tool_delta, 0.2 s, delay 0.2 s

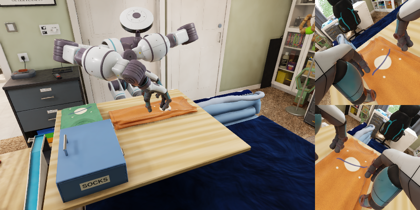R -17 473 884, -3 100 9, 90 -1 43, 50, tips 21 23 153, 30 93 155, 6 93 155. L -48 477 1044, 2 99 -10, -99 0 -13, 50, tips 21 -23 153, 30 -93 155, 6 -93 154. Base. Camera 1407, -1 46 89, 100 2 0

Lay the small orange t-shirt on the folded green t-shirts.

R499507516501500496501t500500500i499500500m500500499 L505517517502500489499t500500500i500500500m500500500 B500500500
